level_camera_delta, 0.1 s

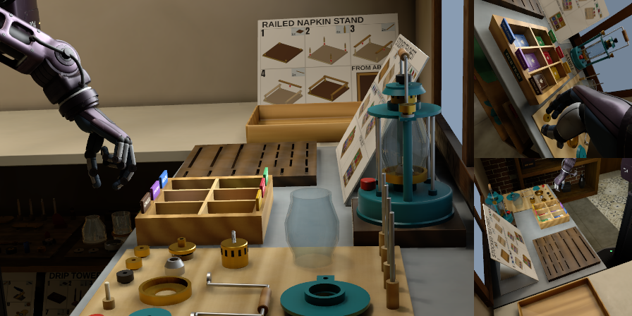R -226 327 1212, -14 95 -28, 98 17 9, 18, tips 13 24 105, 20 55 106, 5 54 105, -8 34 56, -18 33 50. Base. Camera 1263, -1 24 97, 100 6 0

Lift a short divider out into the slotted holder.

R523503510504479500499t500500500i500500500m500500500r500500500l501500500
